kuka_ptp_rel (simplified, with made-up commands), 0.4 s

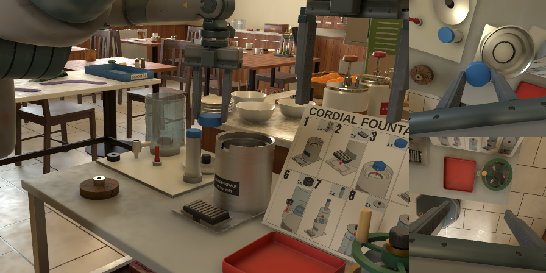R joints -5 119 9 117 118 -80 28, 432 -482 1157, 0 0 -100, 0 -100 0, 128. L joints 91 8 -86 82 -89 94 -80, 624 -45 1026, -1 1 -100, 44 -90 -1, 56. Torso joints 736. Base. Camera -161 -775 1290, 69 66 -28, 70 -72 3

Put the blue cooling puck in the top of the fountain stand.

R: PTP_REL {A1 -0.02, A2 0.14, A3 0.10, A4 0.14, A5 0.08, A6 0.05, A7 0.17}
L: PTP_REL {A1 -1.90, A2 -8.30, A3 -1.55, A4 -16.83, A5 -2.33, A6 -2.76, A7 3.68}
L: GRIP(50.4)
